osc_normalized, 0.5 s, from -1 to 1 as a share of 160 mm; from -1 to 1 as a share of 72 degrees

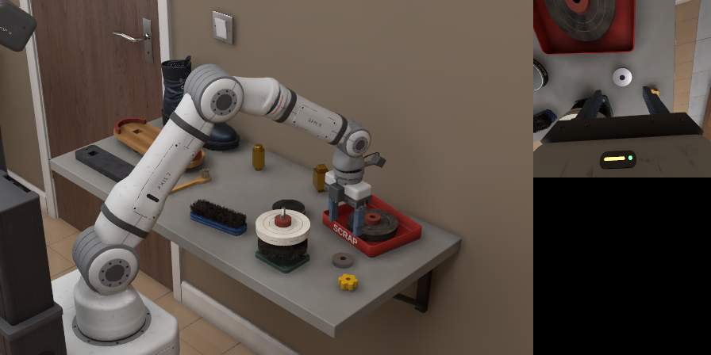R 610 -174 111, -1 0 -100, -13 -99 0, 73. Base. Camera -727 -1241 1169, 62 62 -48, 71 -71 1

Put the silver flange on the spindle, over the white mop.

[0.000, -0.001, -0.329, 0.000, 0.000, 0.000, -0.33, 0.000, 0.000, 0.000]
